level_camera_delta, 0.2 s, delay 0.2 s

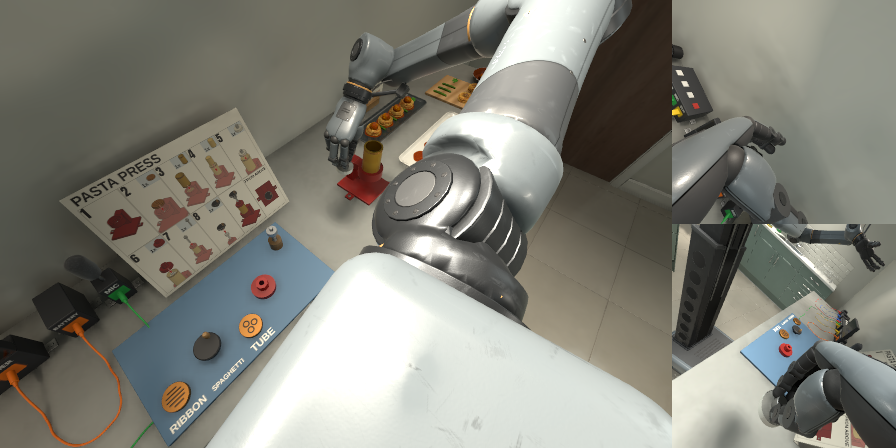R 24 466 515, -1 100 0, -56 -1 -83, 7, tips 17 34 124, 24 58 125, 6 58 124, -14 43 56. L -509 184 -68, 7 -4 100, 93 -36 -8, 96, tips 17 13 122, 29 -106 124, 6 -107 125, -18 -107 121. Base. Head -56 55. Camera 679, 0 82 57, 100 0 0

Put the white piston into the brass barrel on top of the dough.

R547477577501488499493t502511497i499492497m500496499r500500500 L500500500 B500500500 E501500
